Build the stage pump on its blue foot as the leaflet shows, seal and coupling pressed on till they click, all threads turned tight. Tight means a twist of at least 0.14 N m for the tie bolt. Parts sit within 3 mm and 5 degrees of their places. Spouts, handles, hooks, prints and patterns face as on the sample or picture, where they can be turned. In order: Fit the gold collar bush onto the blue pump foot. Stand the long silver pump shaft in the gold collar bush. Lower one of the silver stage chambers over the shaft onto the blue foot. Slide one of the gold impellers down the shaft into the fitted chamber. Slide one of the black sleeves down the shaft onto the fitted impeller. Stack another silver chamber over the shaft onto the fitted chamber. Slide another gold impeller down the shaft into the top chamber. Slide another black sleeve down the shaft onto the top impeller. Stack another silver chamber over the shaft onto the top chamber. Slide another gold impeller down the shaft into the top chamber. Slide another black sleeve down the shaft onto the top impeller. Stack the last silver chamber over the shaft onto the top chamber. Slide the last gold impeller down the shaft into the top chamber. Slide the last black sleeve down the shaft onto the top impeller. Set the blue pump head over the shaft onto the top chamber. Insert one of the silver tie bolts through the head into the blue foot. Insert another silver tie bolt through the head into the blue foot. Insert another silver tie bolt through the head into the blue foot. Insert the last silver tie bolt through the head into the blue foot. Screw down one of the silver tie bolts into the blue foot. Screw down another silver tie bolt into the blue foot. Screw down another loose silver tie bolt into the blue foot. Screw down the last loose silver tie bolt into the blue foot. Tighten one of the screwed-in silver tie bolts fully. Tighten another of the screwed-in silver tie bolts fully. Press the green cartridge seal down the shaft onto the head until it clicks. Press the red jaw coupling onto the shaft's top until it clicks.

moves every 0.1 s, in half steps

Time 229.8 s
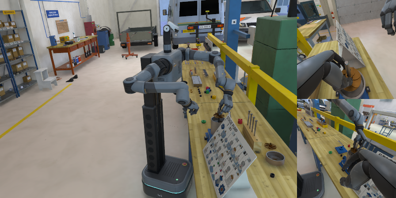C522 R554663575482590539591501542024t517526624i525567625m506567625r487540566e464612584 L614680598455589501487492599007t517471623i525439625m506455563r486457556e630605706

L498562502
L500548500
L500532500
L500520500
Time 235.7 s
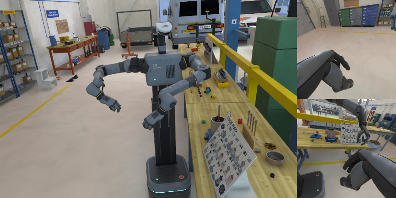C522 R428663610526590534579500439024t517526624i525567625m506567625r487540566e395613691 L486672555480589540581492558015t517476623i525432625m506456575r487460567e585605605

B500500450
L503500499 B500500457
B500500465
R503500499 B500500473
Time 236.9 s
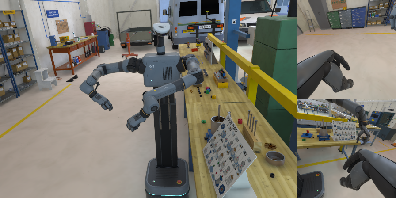C522 R415663611530591530569500428024t517526624i525567625m506567625r487540566e395613701 L465672549486590542589492545015t517476623i525432625m506456575r487460567e568605585

B553500500
B559500500
B564500500
B567500500
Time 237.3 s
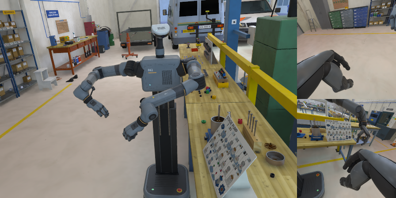C522 R412663585530590530569500428024t517526624i525567625m506567625r487540566e392613676 L462672523486590542589492545015t517476623i525432625m506456575r487460567e565605560

B568500499
B567500499
B565500500
B561500500
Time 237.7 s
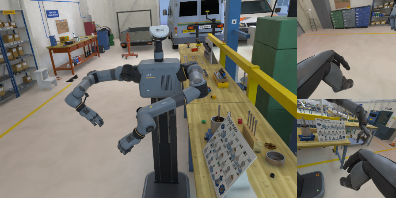C522 R409663556531590530569501428024t517526624i525567625m506567625r487540566e389612648 L459672494486589543589492545015t517476623i525432625m506456575r487460567e562605531

B555500500
B548500500
B541500500
B533500500
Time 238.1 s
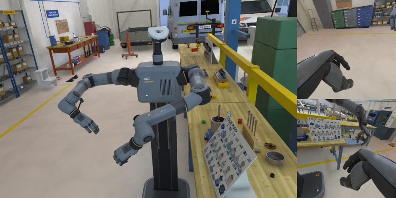C522 R407663536531590530569501428024t517526624i525567625m506567625r487540566e387612626 L457672474486589543589492545015t517476623i525432625m506456575r487460567e560605510

B523500500
B512500500
B503500503
B499500513
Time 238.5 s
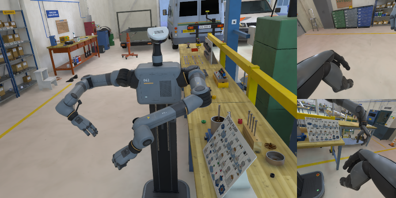C522 R407663531530590530570501428024t517526624i525567625m506567625r487540566e386612620 L457672469486589543589492545015t517476623i525432625m506456575r487460567e559605503

B499500528
R502500499 L504500499 B500500545
R505500491 L507502492 B500500557
B500500566
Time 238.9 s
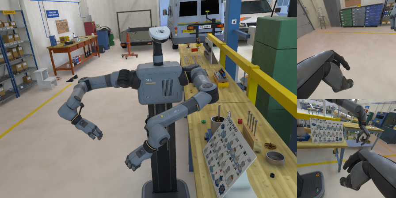C522 R418663518526590534579500438024t517526624i525567625m506567625r487540566e385613606 L476672463481589540582492557015t517476623i525432625m506456575r487460567e571605510

L504500500 B500500571
R503498503 L502498505 B500500574
B500500574
B500500570
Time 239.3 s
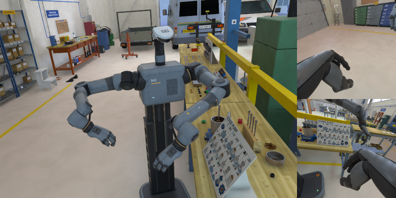C522 R439663500518590539590501457024t517526624i525567625m506567625r487540566e388612578 L507672460472589535568492573015t517476623i525432625m506456575r487460567e590605525

L501500498500498500500 B500500563
B500500554
R499500502 L497500500 B500500542
B500500527
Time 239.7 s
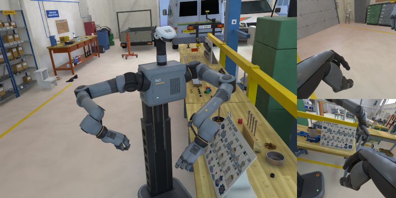C522 R456663491512590541596501471024t517526624i525567625m506567625r487540566e394612558 L530672460467589530555492583015t517476623i525432625m506456575r487460567e602605540

R494500503 L494498503 B500500511
R493500501 L493498501500502500500
hold
hold
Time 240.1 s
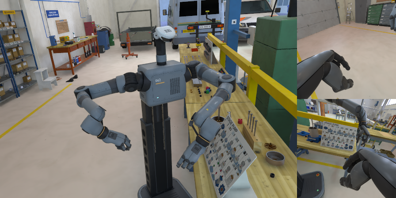C522 R456663490512590541596500472024t517526624i525567625m506567625r487540566e395613556 L530672461467589530555492583015t517476623i525432625m506456575r487460567e603605541

hold
L503500500
hold
hold
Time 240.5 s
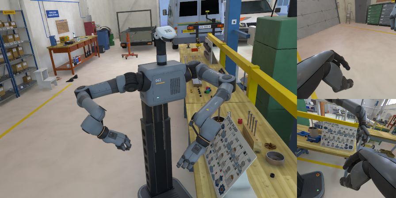C522 R456663490512590541596501472024t517526624i525567625m506567625r487540566e394613557 L530672461467589530555492583015t517476623i525432625m506456575r487460567e603605541

hold
L508494503500498500500t500502500i500498500
L524486507500496500500
L547474513500492500500t500501500
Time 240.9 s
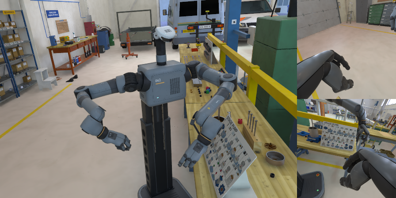C522 R456663490512590541596500472024t517526624i525567625m506567625r487540566e394613556 L533670462466589530553492584017t516477623i526430625m506456575r487460567e605604542

L565464520500490500500
L581454524500486500500e564460544
L591448525500484500500e564452552
L596448528500484500500
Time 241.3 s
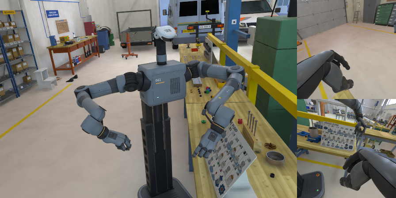C522 R456663490512590541596501472024t517526624i525567625m506567625r487540566e394612556 L551660466463590525544493590017t516477623i526430625m506456575r487460567e618596552

L595452529500484500500
L596458528500484500500
L600470529501486499500
L605484531501486499500e538484564
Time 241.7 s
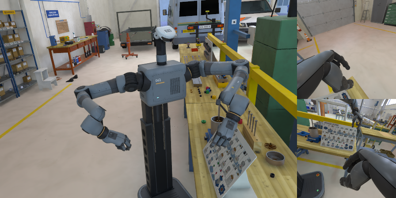C522 R456663490512590541596500472024t517526624i525567625m506567625r487540566e394612556 L572652473461590520533493594017t516477623i526430625m506456575r487460567e630590566

L606494529500484500500e534486565
L606498532501484501500e530492564
L606500532501484501500e526498559
L608500531501484499500e521498558
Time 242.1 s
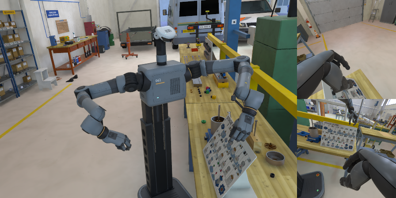C522 R456663490512590541596500472024t517526624i525567625m506567625r487540566e394613556 L595652479458590515521493598017t516477623i526430625m506456575r487460567e636588580

L606500532501484499500e517498554
L606500532500484500500e514500551
L606500532500484500500e511500545
L608500531500484500500e509500540
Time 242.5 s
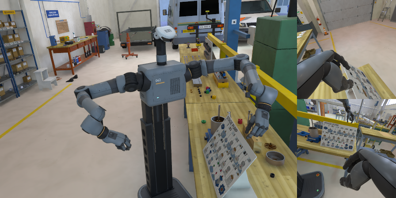C522 R456663490512590541596500472024t517526624i525567625m506567625r487540566e394613556 L618652486457590510509493599017t516477623i526430625m506456575r487460567e640588591

L605506531501484499500e506500534
L596520528501484499500e504504524
L584538524500484500500
L572562521500484500500
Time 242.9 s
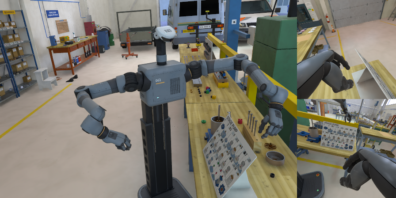C522 R456663490512590541596500472024t517526624i525567625m506567625r487540566e394612556 L638658492456590505497493600017t516477623i526430625m506456575r487460567e641589597

L561580518500484500500
L554592517499484499500
L551596517499484499500
L551596517501484499500e501538484
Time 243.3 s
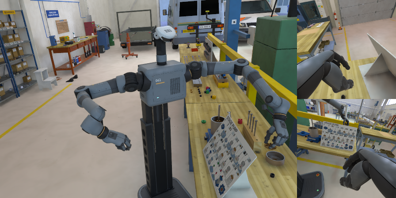C522 R456663490512590541596501472024t517526624i525567625m506567625r487540566e394612556 L650678495456590500485493599017t516477623i526430625m506456575r487460567e642597597

L550596515501482499500e497540480
L551598514499482499500e496550482
L551600517499484499500
L551596517499484499500
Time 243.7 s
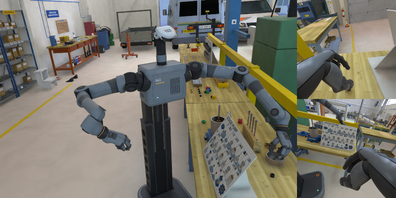C522 R456663490512590541596501472024t517526624i525567625m506567625r487540566e394612556 L661699498456590495473493596017t516477623i526430625m506456575r487460567e641608593

L551596517500484500500
L547586513500484500500
L540574511500486497500
L528552508500490497500
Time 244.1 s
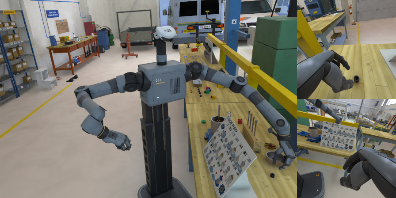C522 R456663490512590541596501472024t517526624i525567625m506567625r487540566e394612556 L670716501457590490463493593017t516477623i526430625m506456575r487460567e636623587

L517532506
L507514501
L501504501
hold
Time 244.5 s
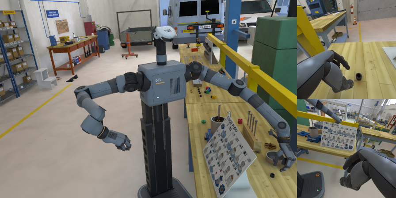C522 R456663490512590541596501472024t517526624i525567625m506567625r487540566e394612556 L671719502458590490462493592017t516477623i526430625m506456575r487460567e633627584

L501498501500498500500
L500500500
hold
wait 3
L499498499
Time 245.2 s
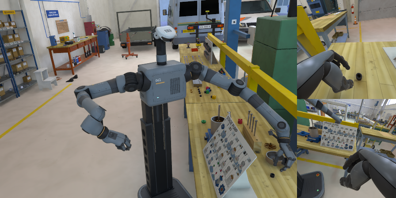C522 R456663490512590541596501472024t517526624i525567625m506567625r487540566e394612556 L671719502458590489461493592017t516477623i526430625m506456575r487460567e634627584

hold
hold
hold
L494504500
L487508496
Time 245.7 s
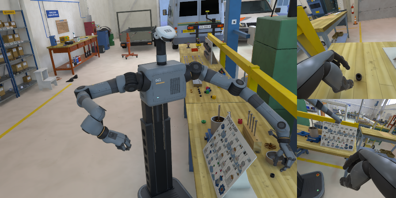C522 R456663490512590541596501472024t517526624i525567625m506567625r487540566e394612556 L671719501458590489461493592017t516477623i526430625m506456575r487460567e634627584

L476514493e501496499
L469518489
L469522489
L476524490
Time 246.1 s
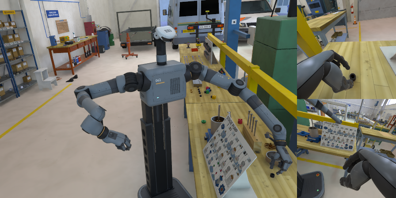C522 R456663490512590541596501472024t517526624i525567625m506567625r487540566e394612556 L665723499458590489461493592017t516477623i526430625m506456575r487460567e633627584

L487524496
L497522500t501497500i500503500
L500518500t500495500i499505500
L500512500
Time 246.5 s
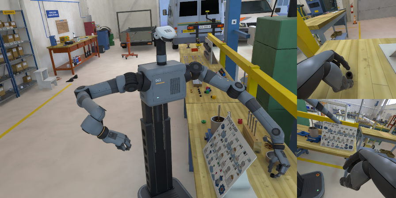C522 R456663490512590541596501472024t517526624i525567625m506567625r487540566e394612556 L664728499458590489461493592014t517475623i525432625m506456575r487460567e631631582

Lt500496500i500505500
Lt500497500i499505500
L500500500t500497500i499505500
Lt500501500i500502500
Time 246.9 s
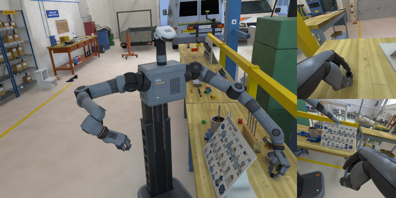C522 R456663490512590541596501472024t517526624i525567625m506567625r487540566e394612556 L663728499458590489461493592009t517472624i525437625m506456575r487460567e630632581

Lt501496499i500504498m500500499r500500499
Lt501492498i499507497m500500497r500500497
hold
L500498500t501492498i500507498m500500497r500500497
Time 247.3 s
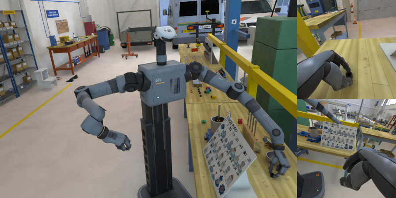C522 R456663490512590541596501472024t517526624i525567625m506567625r487540566e394612556 L664729499458590489461493592007t516471623i525438624m506456573r487460564e630632581

L500494500m500500497r500500497
L500486500m500500497r500500497
L500476500m500500497r500500497
L500464500
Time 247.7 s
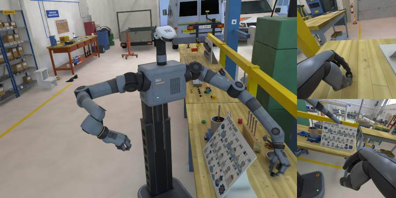C522 R456663490512590541596501472024t517526624i525567625m506567625r487540566e394612556 L663726498458590489461493592007t516471623i525438625m506456569r487460561e632629583

L501458501m500500497r500499497
L500464503
L499476501500502500500
L500488500m500500497r500499498
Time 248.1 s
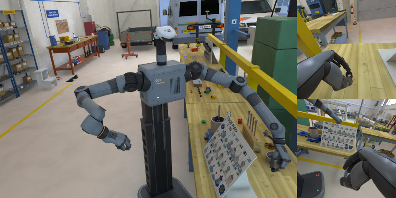C522 R456663490512590541596501472024t517526624i525567625m506567625r487540566e394612556 L663718499458590489462493592007t516471623i525438625m506456566r487459558e636623587

hold
hold
hold
L499488501
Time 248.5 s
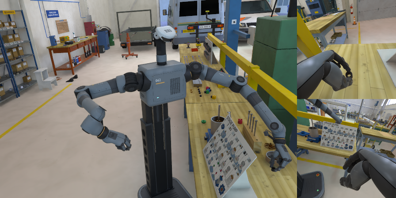C522 R456663490512590541596501472024t517526624i525567625m506567625r487540566e394612556 L664718499458590489462493592007t516471623i525438625m506456564r487458557e636623587

L500472500e510470504
L501446499
L499424499
L499404501
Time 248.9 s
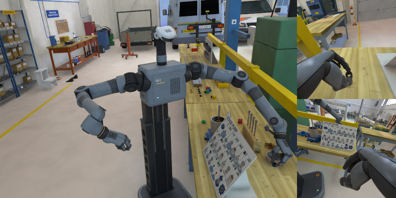C522 R456663490512590541596501472024t517526624i525567625m506567625r487540566e394613556 L663708498458590489462493592007t516471623i525438625m506456564r487458556e639613590

L499390501
Re500500500 L500386500e509422531
L499388499e503428528
L499386499
